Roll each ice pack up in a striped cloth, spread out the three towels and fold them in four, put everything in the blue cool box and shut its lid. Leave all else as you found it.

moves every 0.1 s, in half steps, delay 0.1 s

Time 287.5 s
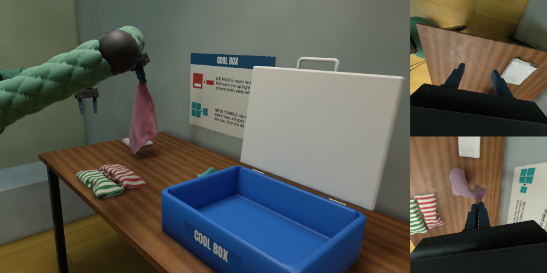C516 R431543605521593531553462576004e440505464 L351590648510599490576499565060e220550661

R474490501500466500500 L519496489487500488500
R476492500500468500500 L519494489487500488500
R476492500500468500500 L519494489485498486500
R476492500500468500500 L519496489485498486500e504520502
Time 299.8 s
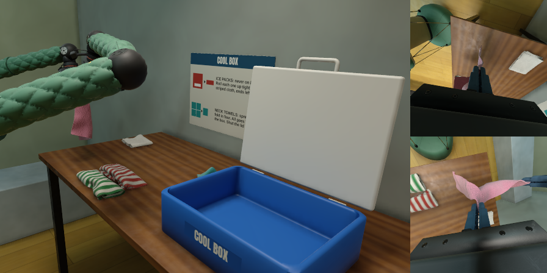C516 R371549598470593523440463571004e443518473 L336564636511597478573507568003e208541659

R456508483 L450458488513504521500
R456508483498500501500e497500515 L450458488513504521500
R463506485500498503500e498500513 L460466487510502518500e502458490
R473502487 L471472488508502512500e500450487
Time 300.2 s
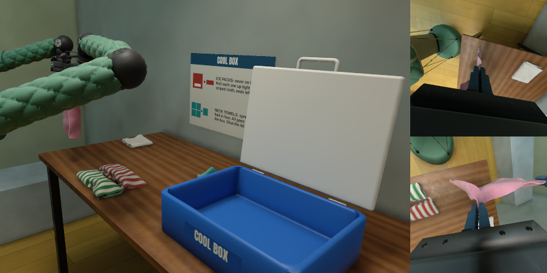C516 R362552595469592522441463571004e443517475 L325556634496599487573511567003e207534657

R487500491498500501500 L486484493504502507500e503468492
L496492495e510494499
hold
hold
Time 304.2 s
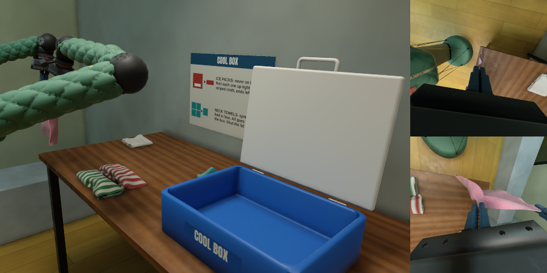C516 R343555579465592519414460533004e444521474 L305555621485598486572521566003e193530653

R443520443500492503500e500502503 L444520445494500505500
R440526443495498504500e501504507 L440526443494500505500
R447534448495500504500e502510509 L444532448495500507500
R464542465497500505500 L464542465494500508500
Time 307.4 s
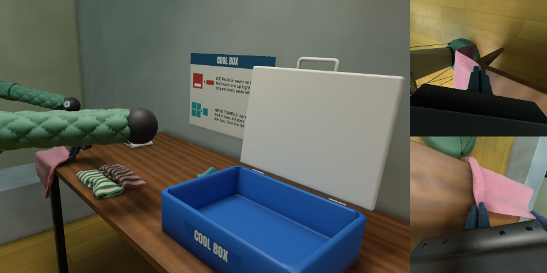C516 R351628586453588509417453529004e450561480 L313628628468590470567544560003e207559661

R537500531e498508513 L537500531e531506505
R539498533e495506515 L537500531e544504505
R539500533e496508517 L537500534e548504503
R537500531 L539498533
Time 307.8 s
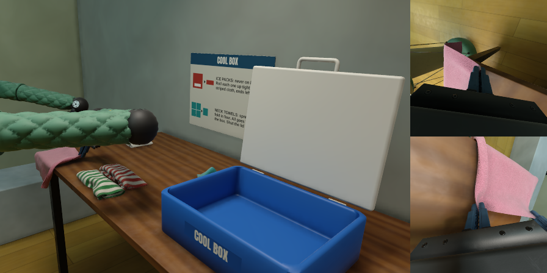C516 R359629593453588509417453529004e450562482 L321629636468590470567544560003e214560662

R537502531 L539500533
R536500532 L537500531
R537500534 L536500532
R537500534 L537500534e548504501
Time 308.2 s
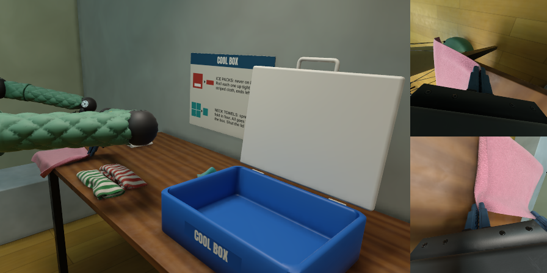C516 R367630600453588509417453529004e449563484 L329630643468590470567544560003e222560662

R537500531 L539500533e555502500
R537500531 L537500531
R537502531 L536500530
R536500532e493508525 L535498531
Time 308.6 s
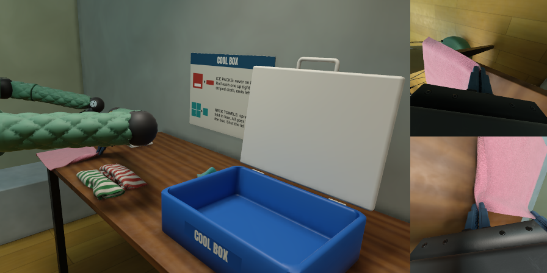C516 R376631608453588509417453529004e449565487 L337631650468590470567544560003e230560662

R536500532e491504529 L537500531
R537500531 L536500532
R535500528 L535498531
R528500523 L529498525
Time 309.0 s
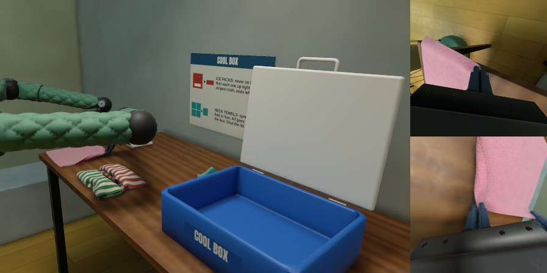C516 R384631615453588509417453529004e448565490 L345631657468590470567544560003e238561662

R520498517 L522498516e543502495
R511496509 L509498508e529504496
hold
hold
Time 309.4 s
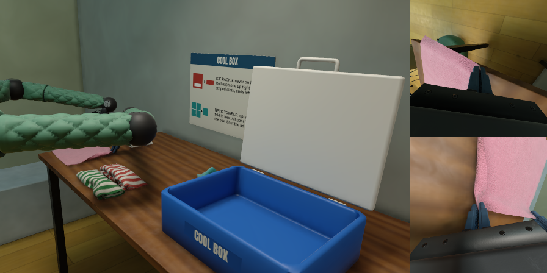C516 R388632619453588509417453529004e447566493 L350631662468590471567544560003e243561661

hold
hold
hold
R500498500 L500496500
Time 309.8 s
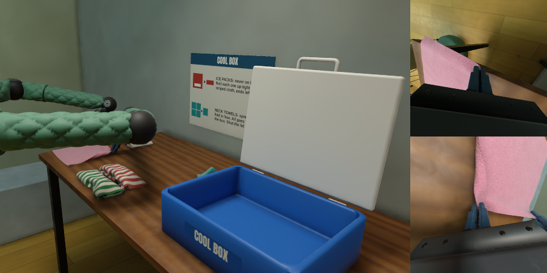C516 R388631619453588509417453529004e447565493 L350631662468590471567543560003e243561661

R501498502 L500496500
L500498500
hold
R499496498
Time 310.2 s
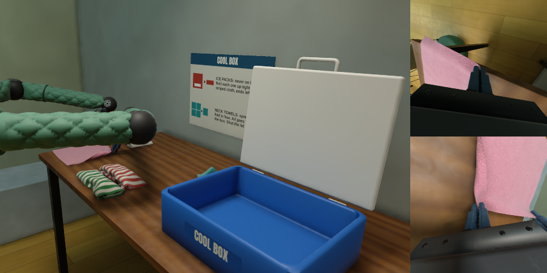C516 R389632620453588509417453529004e447565493 L350631662468590471567543560003e243561661

hold
R499494498501502502500
R496492498504506502500
R496490498507510502500
R493486498510514502500
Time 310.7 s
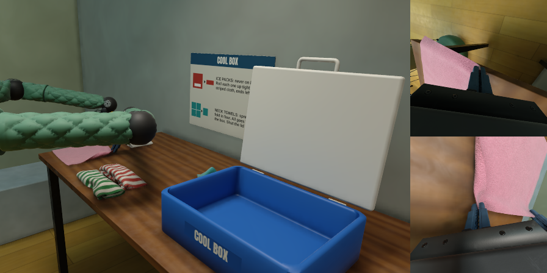C516 R388631620453588511418452530004e447565492 L350632662468590471567543560003e243561661

R492482499511516504500
R492480499512518505500
R494484500511516504500
R494486500510512502500
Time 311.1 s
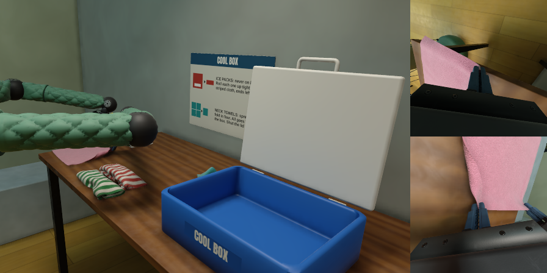C516 R387628620453585523422448536004e449566487 L350632662468590471567543560003e243561661

R497490500507508502500
R499494498
hold
hold
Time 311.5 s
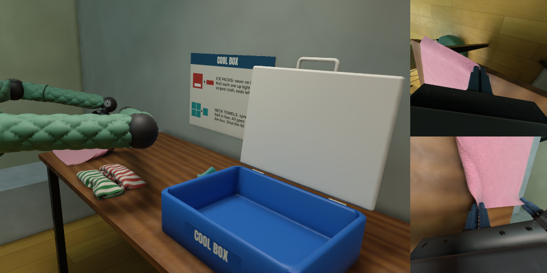C516 R387627620453583530426445538004e450566484 L350632662468590471567543560003e243561661

R499498498500500500505 L497496497501500502510
R500498497499500498518 L497496497501500502512
R502498493 L499494496
R503496492500500500522 L500494497500498500503
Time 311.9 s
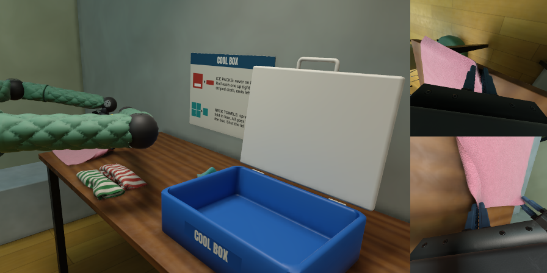C516 R387627620454584529425446538004e450566484 L350631662467590471567544560015e243561661

R506496489 L503494500
R511494488500500500525 L507492505500500500504
R511492485 L509490508
R511492485500502500509 L509488508500500500503
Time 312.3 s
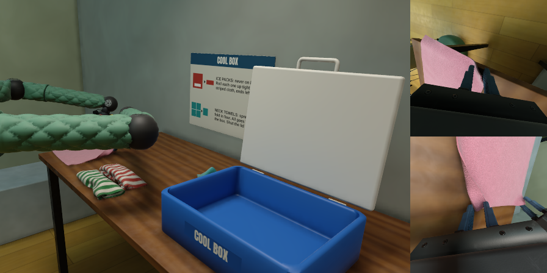C516 R389626618454584529425446538029e450566481 L351631663467590471566544561022e244561661

R511488485494512500500 L508484506503500497500
R509484487486522499500e498476507 L508480506505500496503e516504497
R505476488482526497500 L505472506505500493500e511494498
R505470490479530497504 L505468506506500492503e509484498
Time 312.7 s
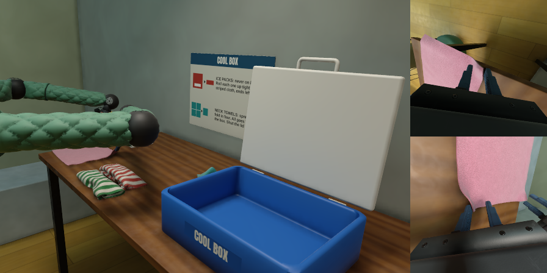C516 R391624615457586529430449549032e451562479 L353628664469591473567541562028e245560661

R506466489479532497500 L507462505508500491500e509482498
R505470488479530497500 L507468502508500493503e509492498
R505474490479530497500 L507470502508500493500e507500499
R503478495482532497500 L504478502506500492500e506502500
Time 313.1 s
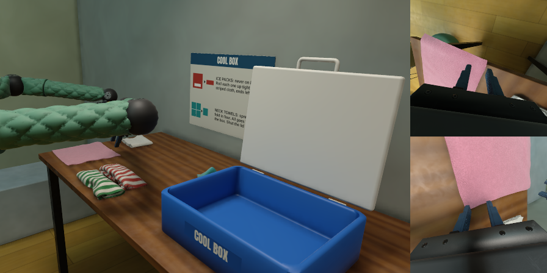C516 R392618613465591524443459571036e450553480 L355621666474594477569534564034e244555661

R500492494485534497500 L500488500506500492500e503506500
R499492496487536498503 L502490499505500493500e507502499
R499496496489536496500 L502492496506500495500
R500494497489534496500 L502490496506500495503
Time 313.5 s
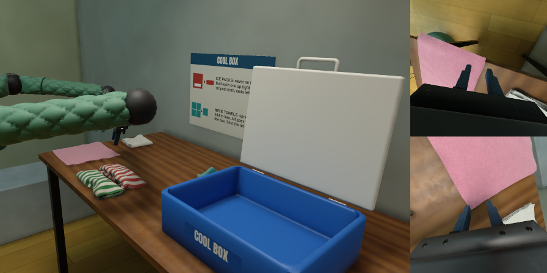C516 R393617612472594522463469587039e449546482 L356619666479596481571528565034e241554661

R500496497489534496500 L499490496506500495500
R500496497489536496500 L498492494505500493500
R500496497489538496500 L498494494505500493500
R497496497490536498500 L498494494505500493500
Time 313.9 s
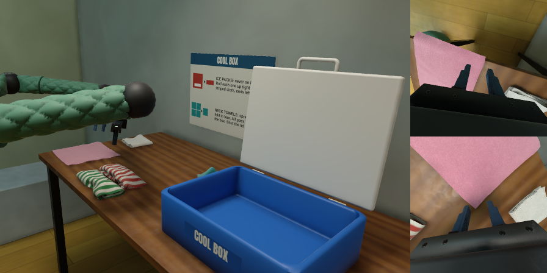C516 R393616612480596520486477596039e447541484 L356618665483598485572522566037e239553661

R497496497492534497500e488480526 L498492491506500495500
R499496496489536496500 L498492491506500495500
R499494496489536496500 L496494490505500493500
R497498497489536496500 L494494490505500493500
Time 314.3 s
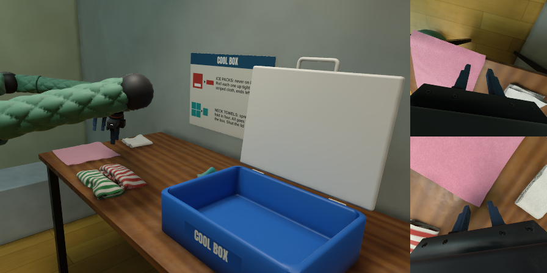C516 R393616612487598517512485598039e445535487 L356617664487599489573516567037e236552661

R497498500489536496500 L494494490506500495500
R499496498489536496500 L495494488508500493503
R497496497490536495500 L494496487505500493500
R496496498490536495500e483486536 L493496485505500493500
